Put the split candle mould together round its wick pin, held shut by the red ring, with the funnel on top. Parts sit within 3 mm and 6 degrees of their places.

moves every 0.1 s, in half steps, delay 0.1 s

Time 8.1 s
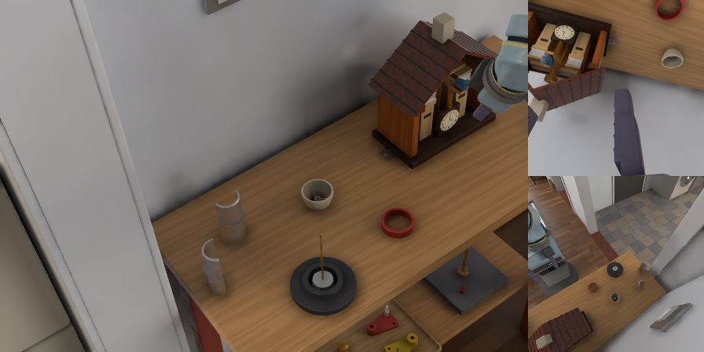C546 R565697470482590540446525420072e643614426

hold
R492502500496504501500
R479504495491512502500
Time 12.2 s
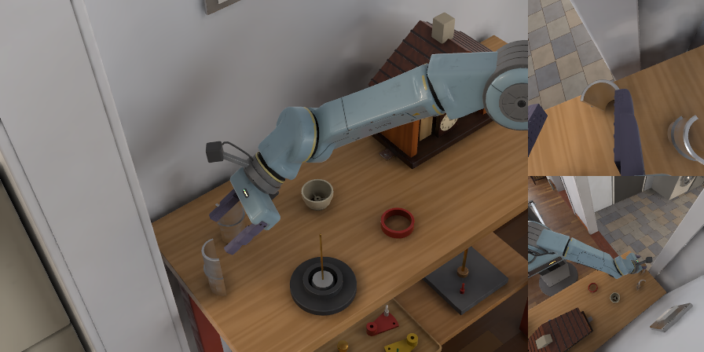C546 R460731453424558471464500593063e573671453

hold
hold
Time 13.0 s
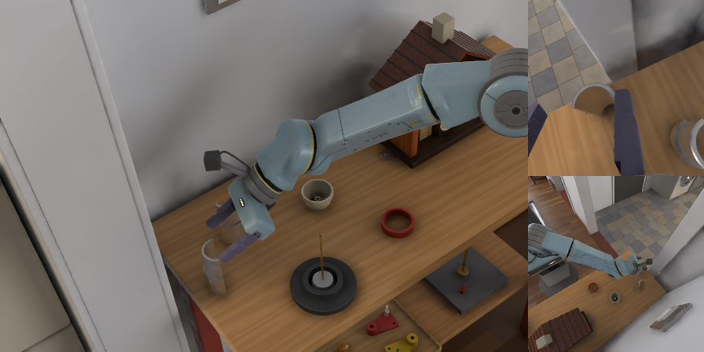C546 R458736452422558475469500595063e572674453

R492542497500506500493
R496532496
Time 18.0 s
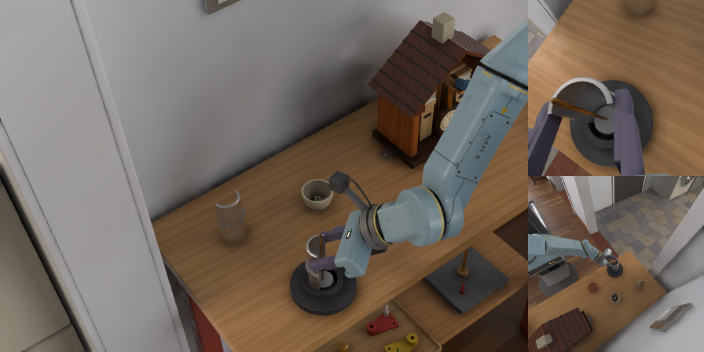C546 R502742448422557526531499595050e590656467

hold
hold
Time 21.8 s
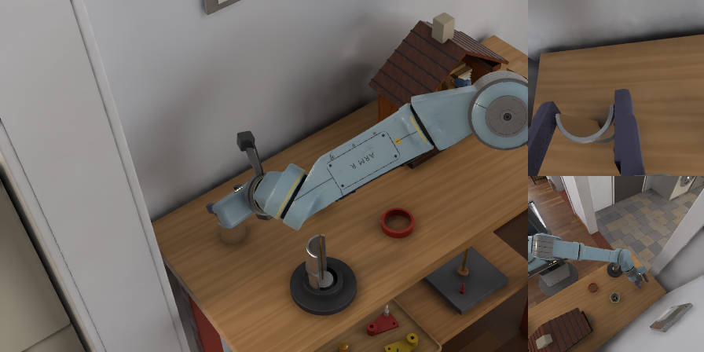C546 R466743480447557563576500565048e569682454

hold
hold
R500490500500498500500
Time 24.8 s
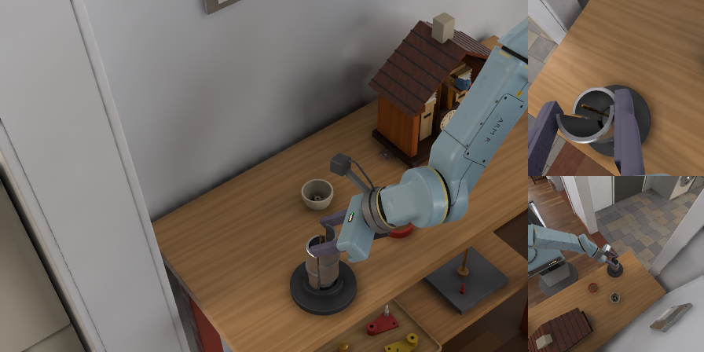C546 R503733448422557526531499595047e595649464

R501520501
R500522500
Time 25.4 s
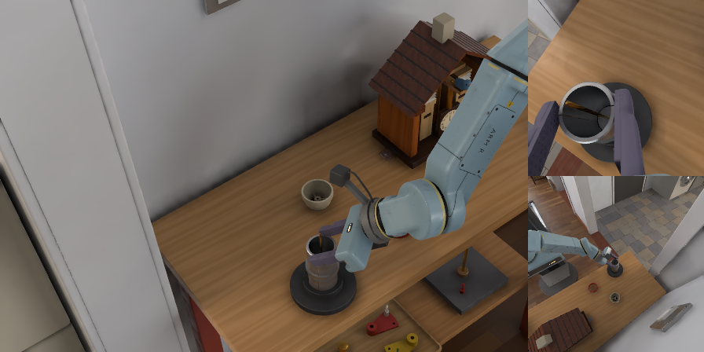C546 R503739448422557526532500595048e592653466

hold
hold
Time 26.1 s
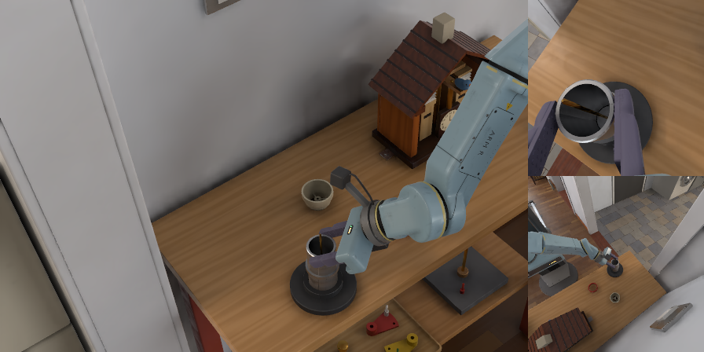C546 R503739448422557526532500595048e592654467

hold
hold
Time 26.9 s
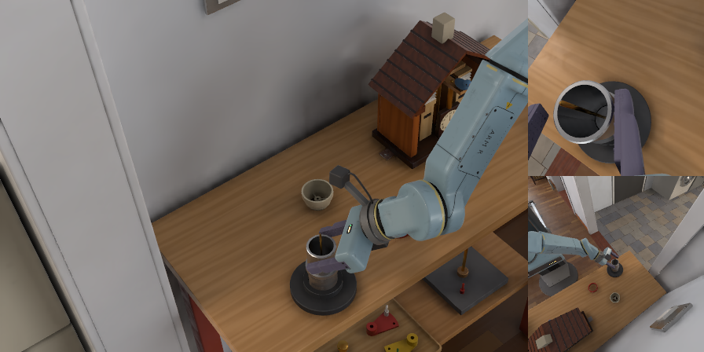C546 R503739449422557526532500595062e592653466

R545484502e529476508
R565484512499502499504e543468515
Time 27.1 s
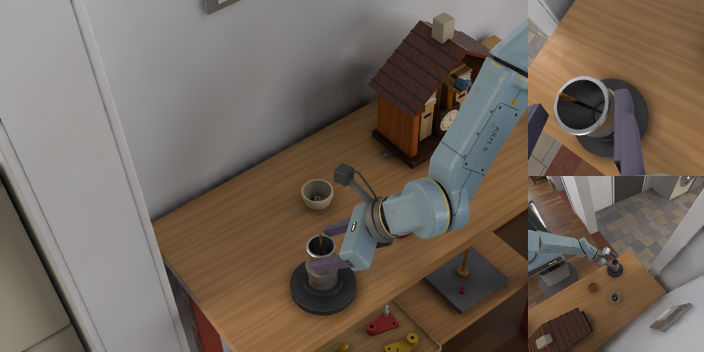C546 R505738449422557526531500595062e594652466

R576500533e550476531
R578520553500500497505e550494546
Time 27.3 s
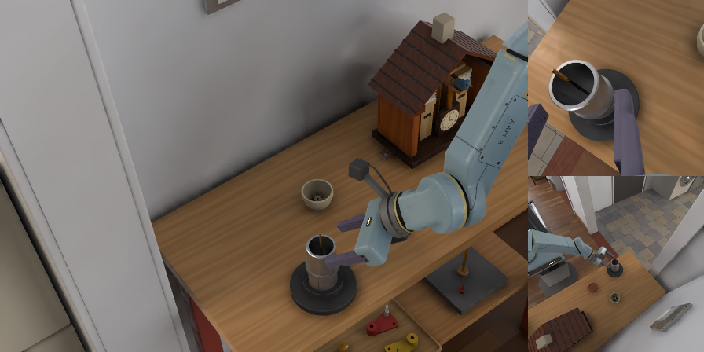C546 R512736450423558526532500595063e599648468

R572536570499500496500
R564544574
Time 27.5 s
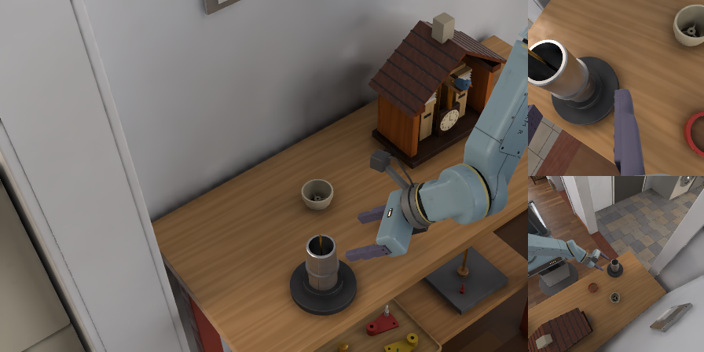C546 R521738455423558526532500595068e604647473

R562548577499502499500
R560548578499502499504
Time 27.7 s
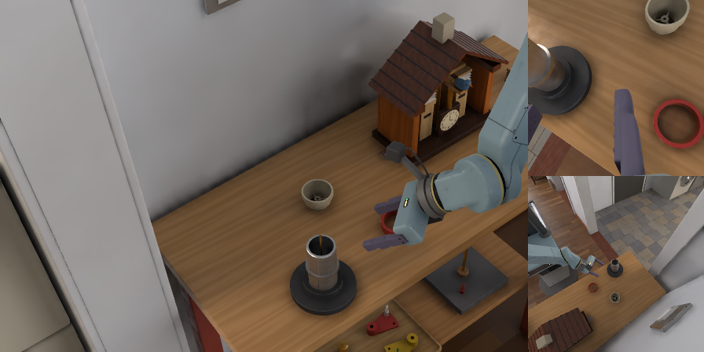C546 R528743463424559526532500595068e609650480

R552542566500500497500
R546538556500500497500
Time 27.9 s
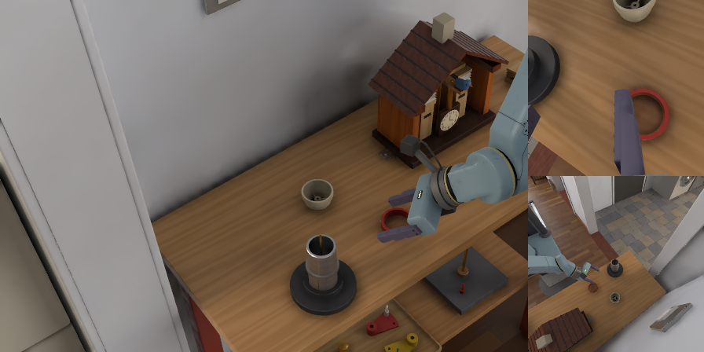C546 R534748472424560526533500594072e614653488

R532526541
R520516528499500499500
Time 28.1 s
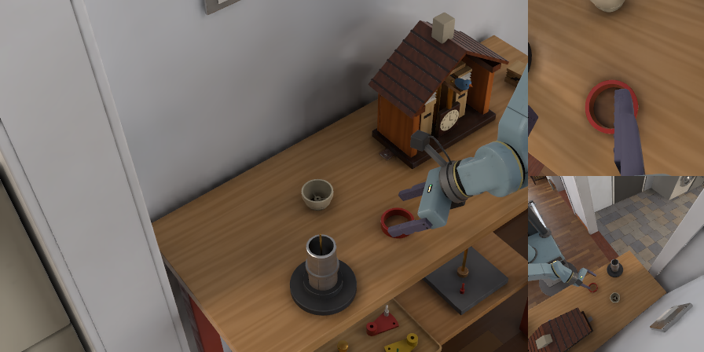C546 R539752478425561526533500595072e619657493

R508508512
R503502503
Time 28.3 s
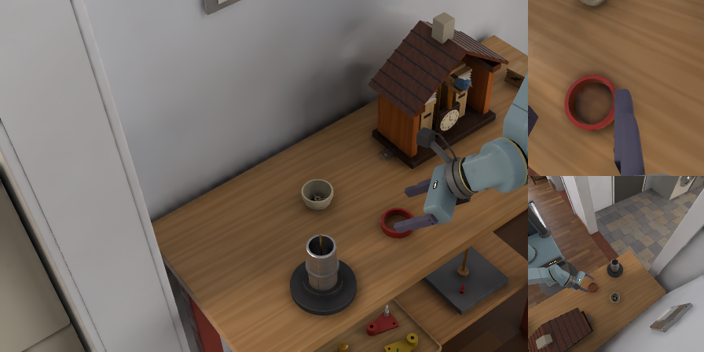C546 R542754481425561526533500595072e621658495

hold
hold
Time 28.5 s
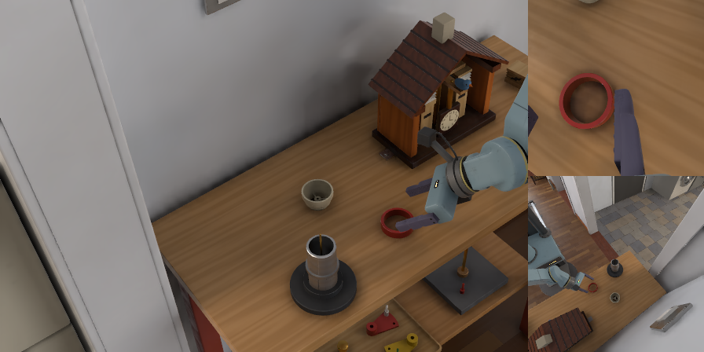C546 R542754481425561526532500595072e622658496

R494510500
R489520499
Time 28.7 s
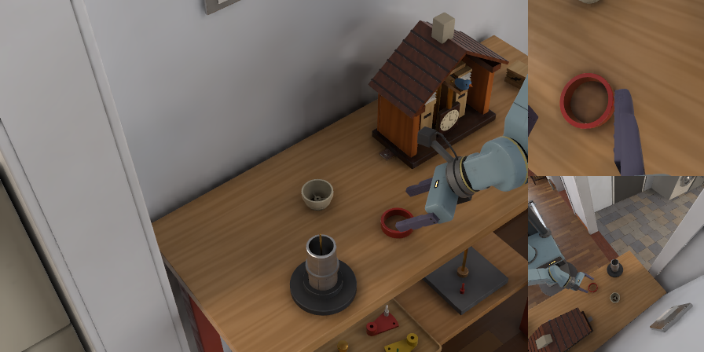C546 R542754481425561526532500595072e622658496

R485532498
R483540496500500500495
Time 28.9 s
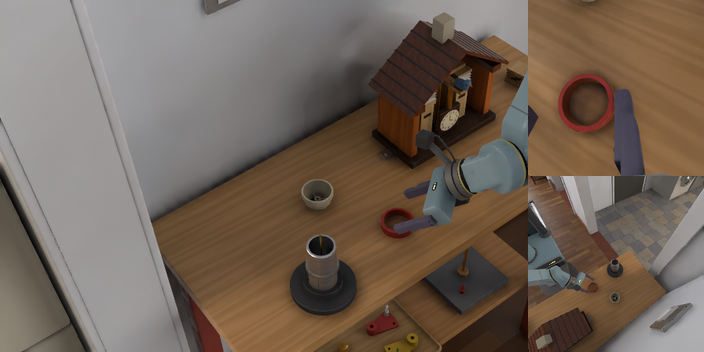C546 R541756481425561526533500595072e620660497

R487538498
R493526498
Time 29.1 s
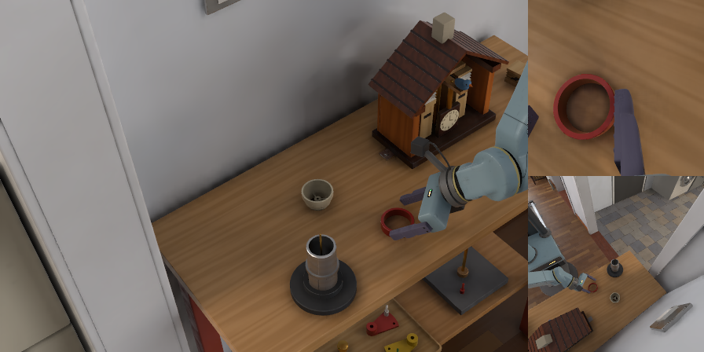C546 R539760481425561526533500595069e617665498

R499512499
hold
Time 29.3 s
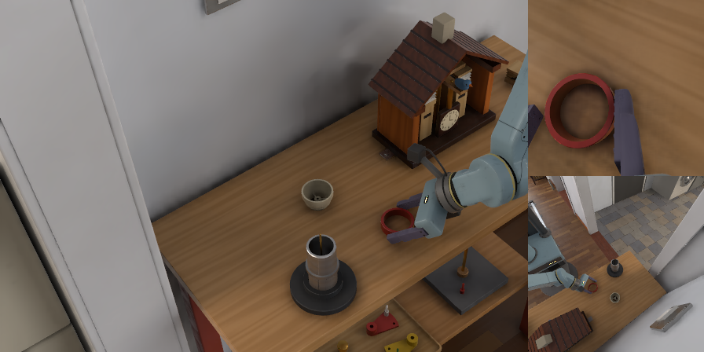C546 R538764481425561526533500595067e616668499

R500500500
R500500500500500500494
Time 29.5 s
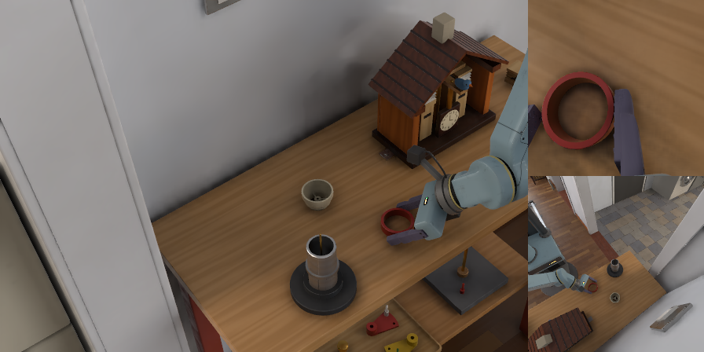C546 R538764481425561526533500595067e616669499

hold
hold
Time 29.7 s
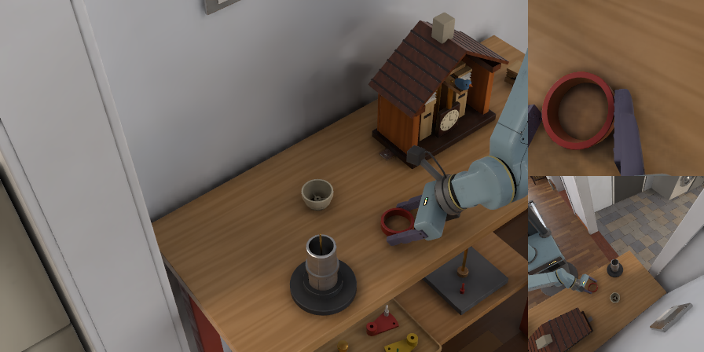C546 R538764481425561526533500595065e615669499

hold
R500500500500500500489
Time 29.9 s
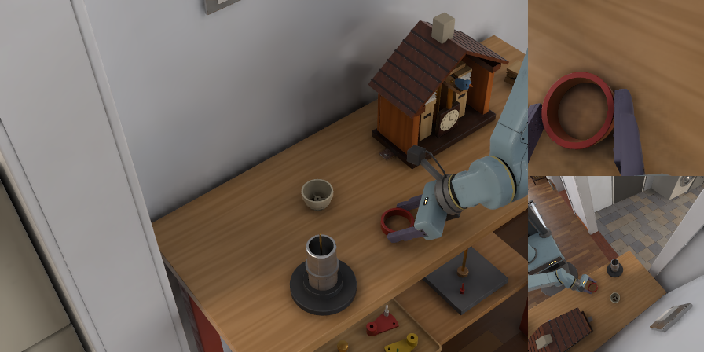C546 R538764481425561526533500595061e616669499

hold
hold
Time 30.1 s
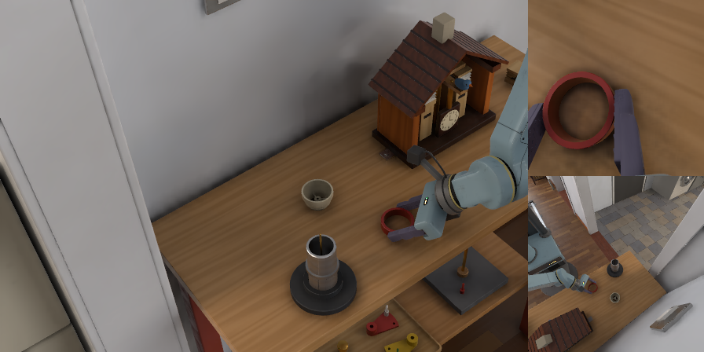C546 R538764481425561526533500595058e616669499

hold
hold
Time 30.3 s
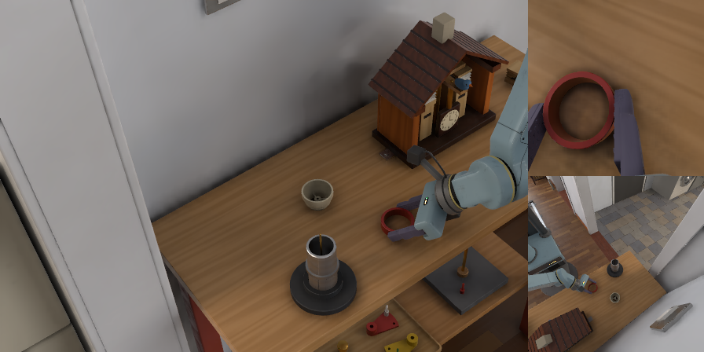C546 R538764481425561526533500595058e616669499

R500500500500500500490
hold
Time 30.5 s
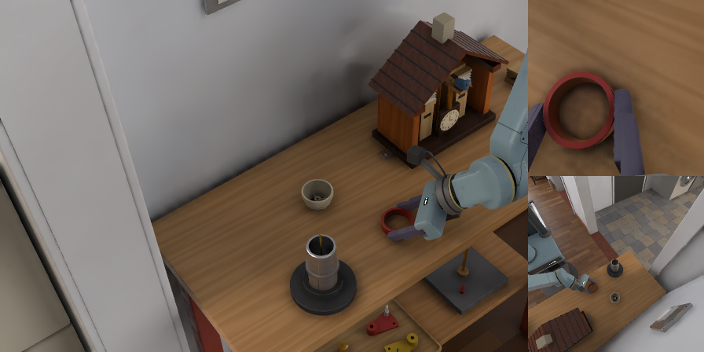C546 R538764481425561526533500595058e616669499

hold
R499490499
R499476499
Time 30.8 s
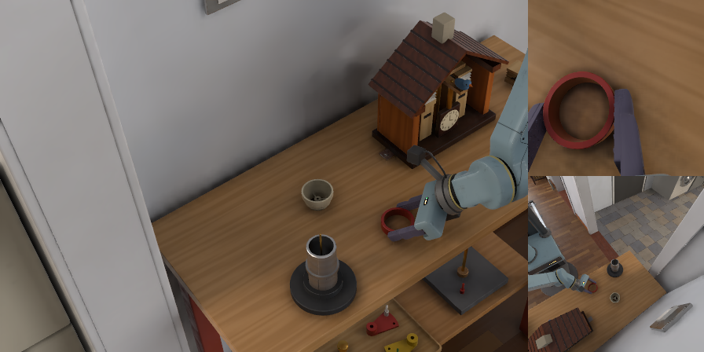C546 R538764481425561526533500595057e616669499

R495456494
R488440490
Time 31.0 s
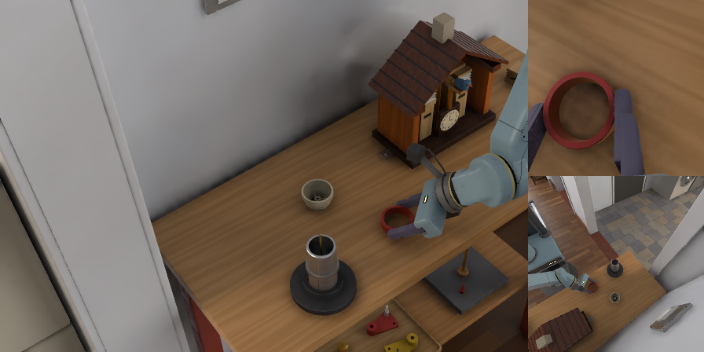C546 R538762480425561526533500595057e616666498

R476424479
R463420469
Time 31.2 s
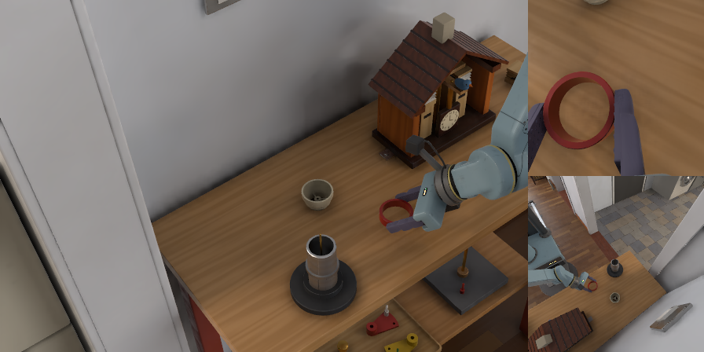C546 R537755479425561526533500595057e617660495

R452424457
R444432451
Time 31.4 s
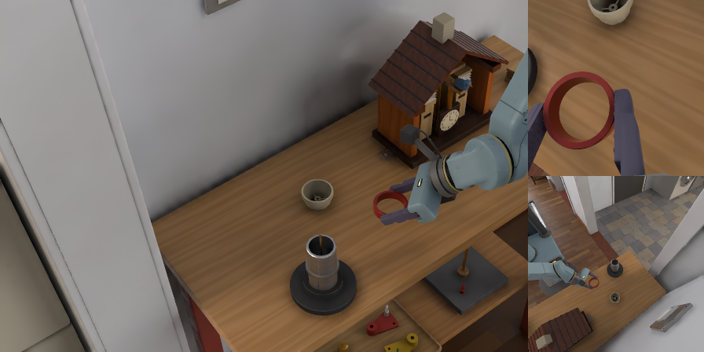C546 R533746476425561526532500595057e617652488

R440438446
R438440443
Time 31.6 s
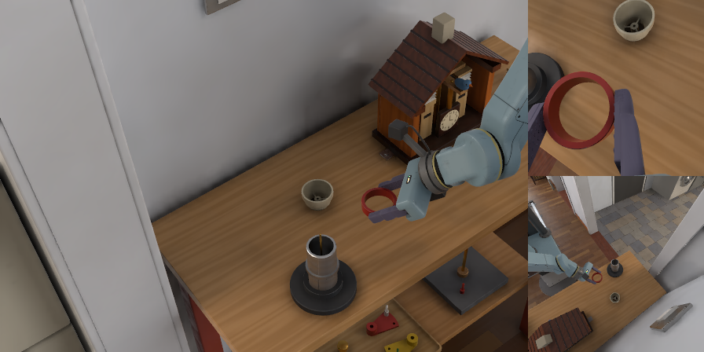C546 R527739471425561526533500595057e614646480

R438440443
R436444445500498500500
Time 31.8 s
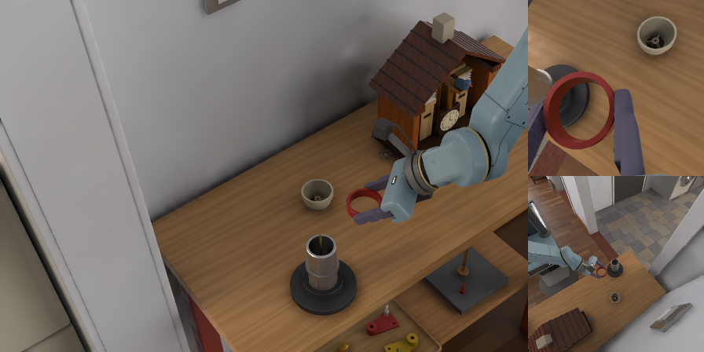C546 R521733465425561526533500595057e611642472

R435458443
R438480443
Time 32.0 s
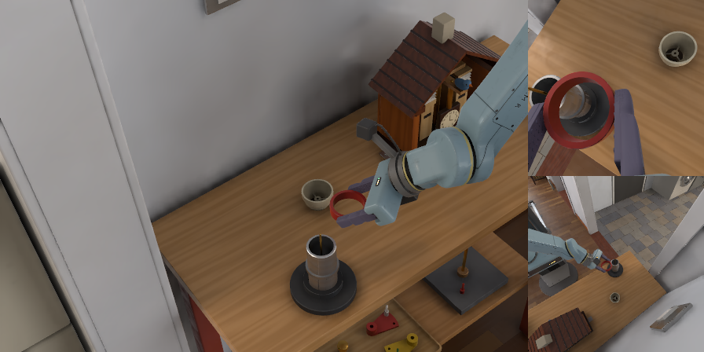C546 R514726459425561525532500595057e608639465

R454516458
R474546478
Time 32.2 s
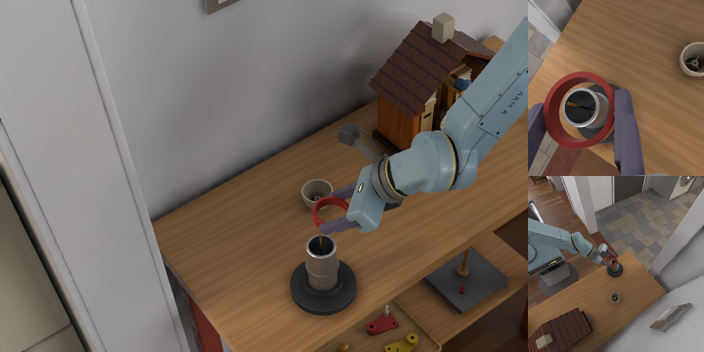C546 R507724452425562525532500595057e603639459

R490546492
R497530497
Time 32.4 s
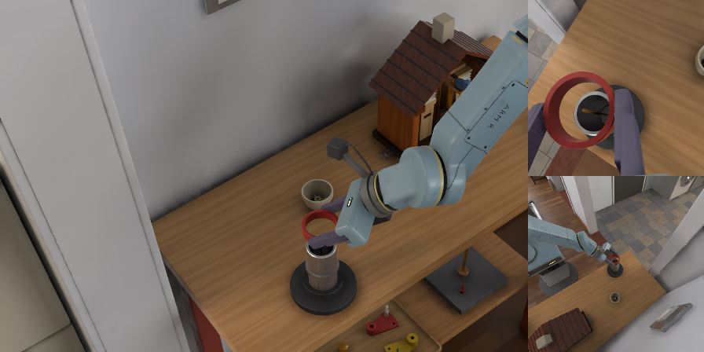C546 R503728450425562525532500595057e598643459

R501514499
hold
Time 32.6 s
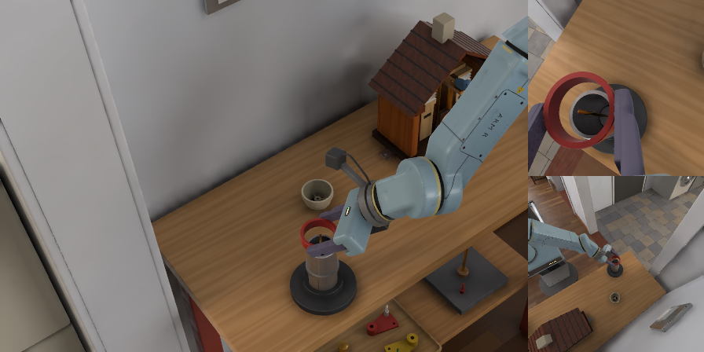C546 R503732449425561525532500595057e596645460

hold
hold
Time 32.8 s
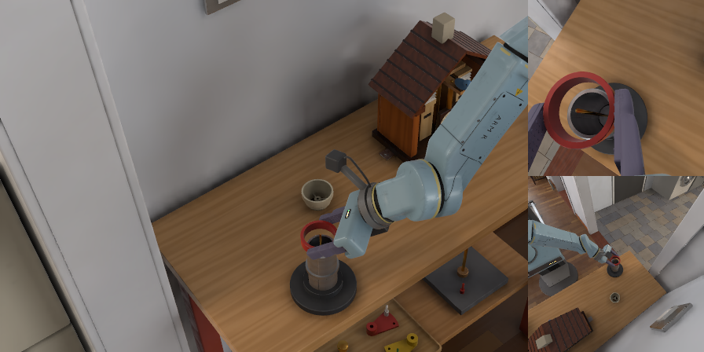C546 R503732449425561525532500595057e596646460

R500508500
R501516499500498500500
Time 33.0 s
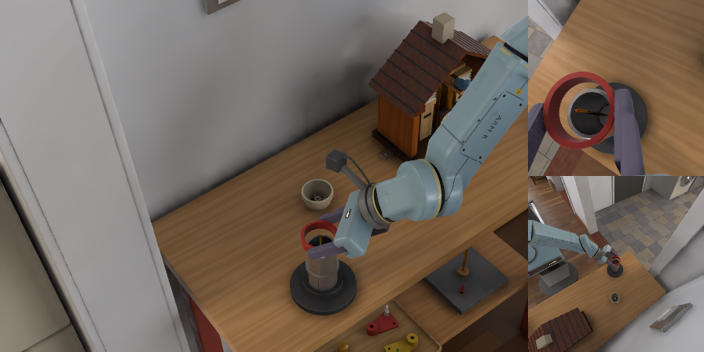C546 R503732449425561525532500595057e596646460

R501522499
R503524500
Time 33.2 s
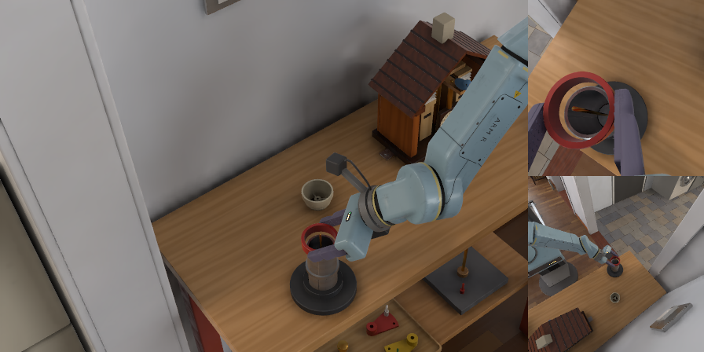C546 R503735449425561525531500595057e595647461

R500532500
R501546501
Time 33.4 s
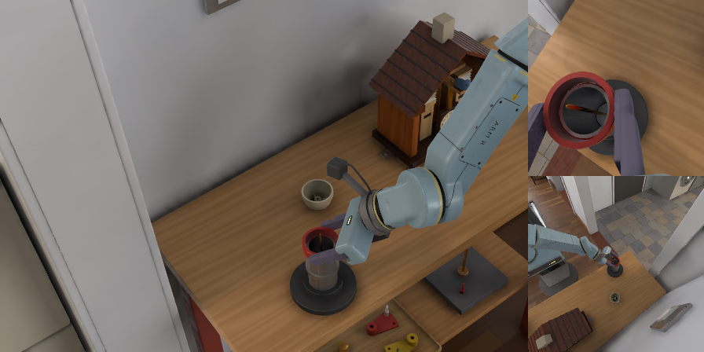C546 R503737449425561524531500595057e594648462

R500556500
R500554500
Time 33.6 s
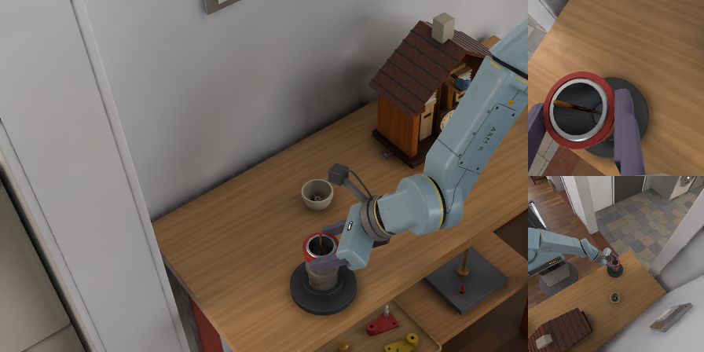C546 R503741449424561524531501595057e593651464

R500546500
R500536500
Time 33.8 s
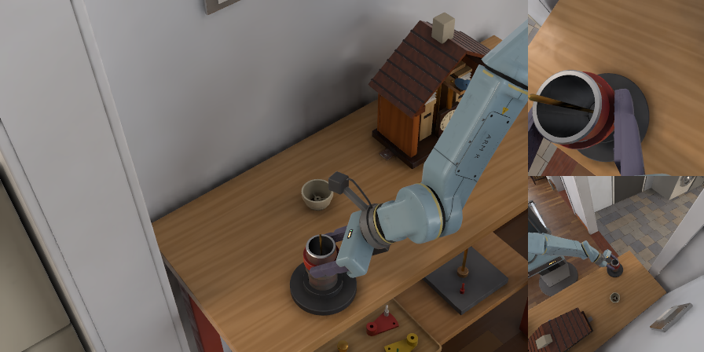C546 R503745449424561524531501595057e591655466

R500524500
hold
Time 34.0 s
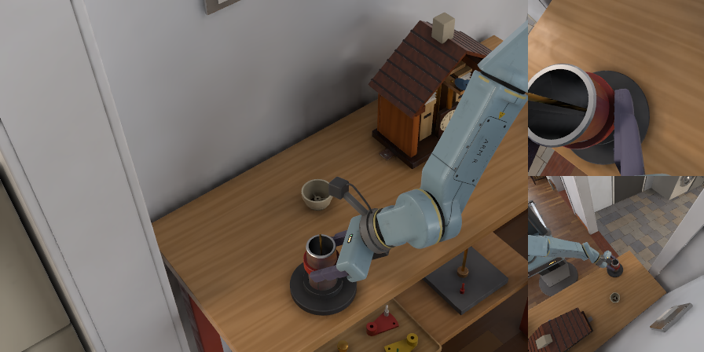C546 R503747449424560524531501595058e589657467

hold
R500508500
R500502500502500496514
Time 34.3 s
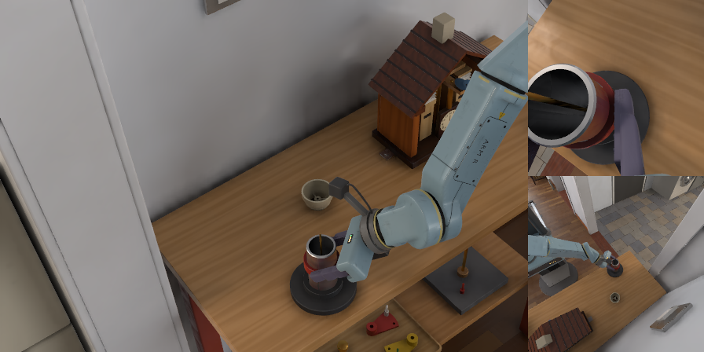C546 R503747449424560524531501595057e589657467

hold
hold
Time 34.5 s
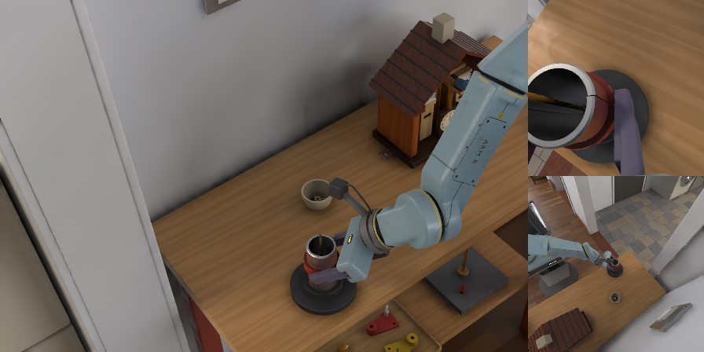C546 R503747449425561525531500595065e589657466

hold
R500498500
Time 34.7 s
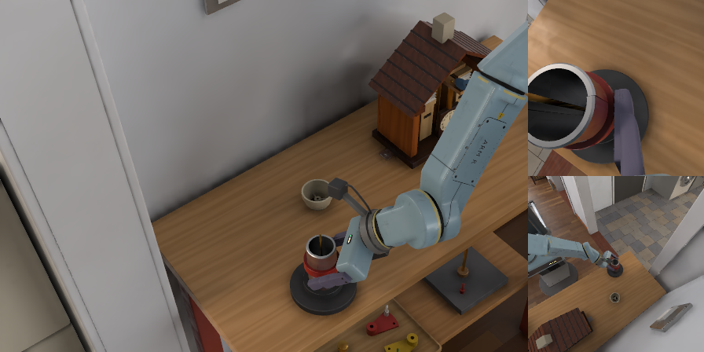C546 R503747449425561525531499595072e589657466

hold
hold
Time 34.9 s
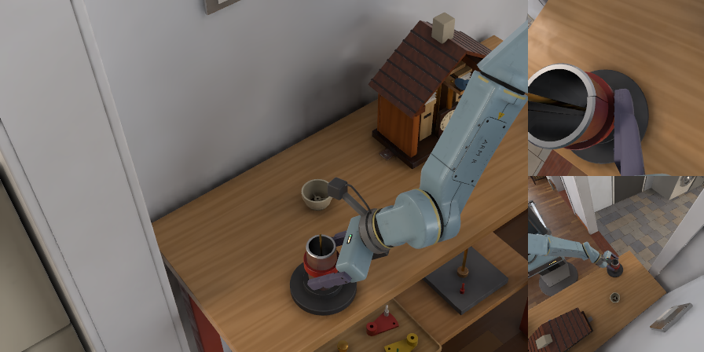C546 R503747449425561525531499595072e589656466

hold
R501500504
R504498507
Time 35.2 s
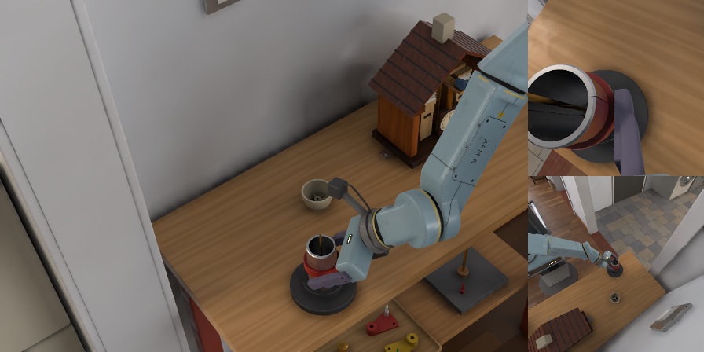C546 R503747449425561525531499595072e589656466

R510494502
R520490495
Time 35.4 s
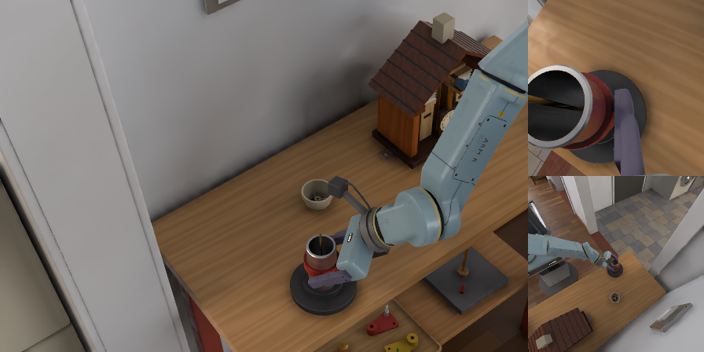C546 R504747450425561525531499595072e590656466

R539484492
R554478497
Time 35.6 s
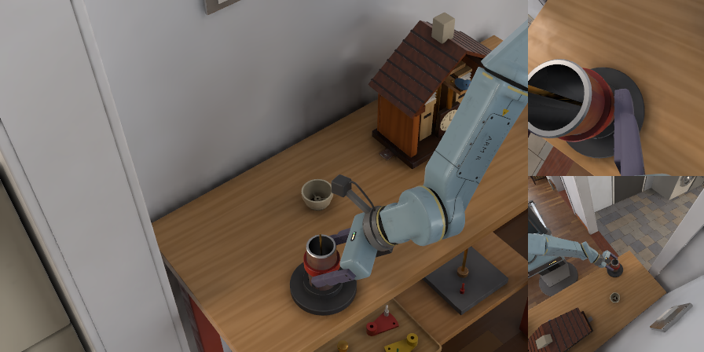C546 R506746449425562525531499595072e591655466

R566474516500502500500
R567472544500502503500
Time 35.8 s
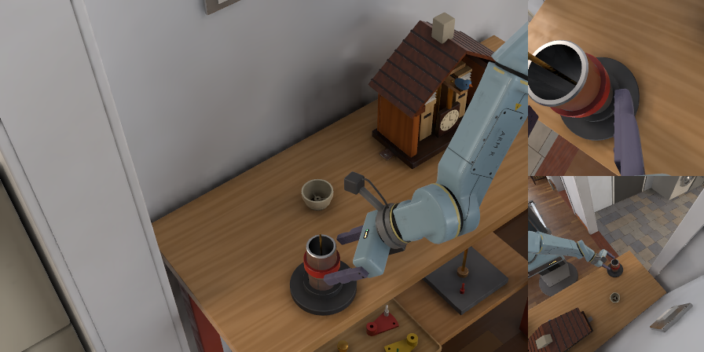C546 R511744449425561525531499595072e594651466

R548482573
R524494592
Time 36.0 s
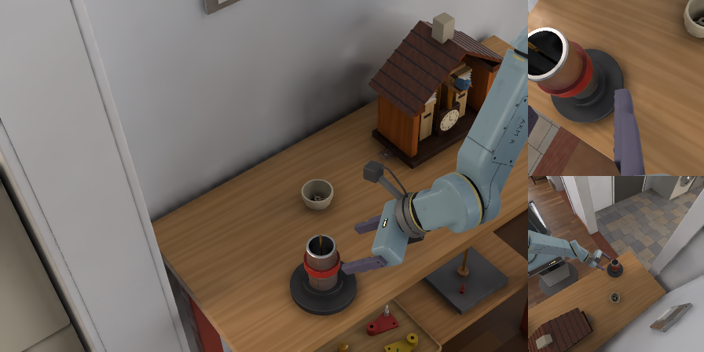C546 R519741453425561525532500595072e601647469

R508500598500502500500
R502502601501502501500
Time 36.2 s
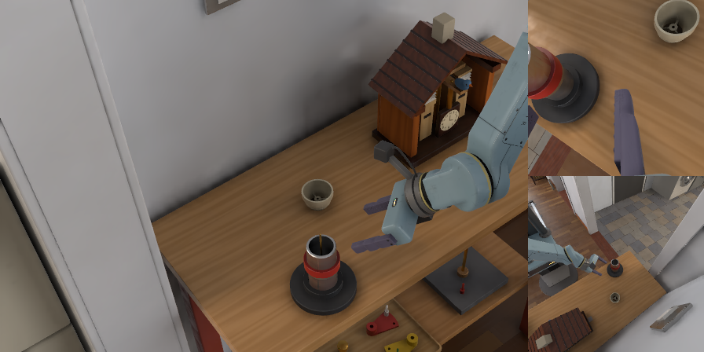C546 R522740463425561525532500595072e607646474

R492506602
R483512597
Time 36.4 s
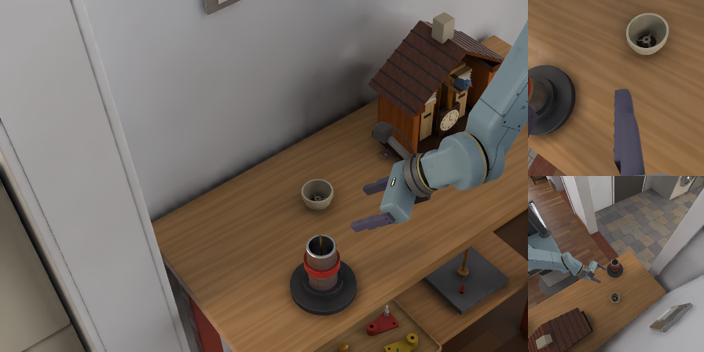C546 R522740474424560526532500595072e611647479

R466524588500502503500
R450532573
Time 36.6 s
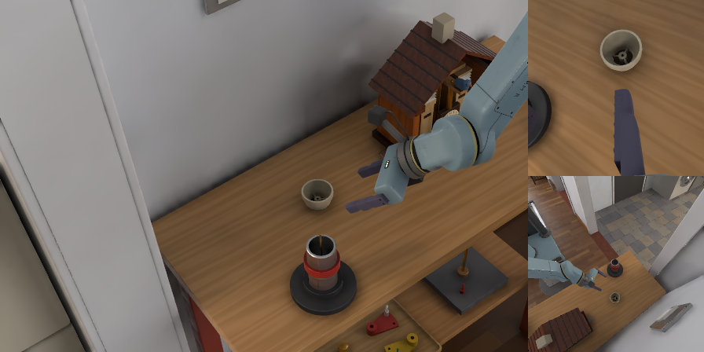C546 R521741484424560526532499595072e613650484

R444534551
R448532532
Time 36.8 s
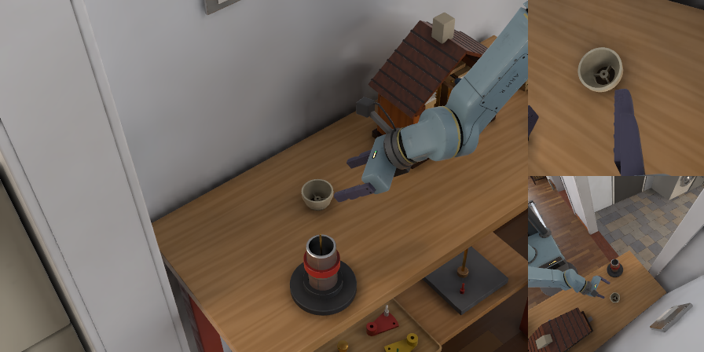C546 R515745493424559527533500594072e611657488

R461524517
R474514510
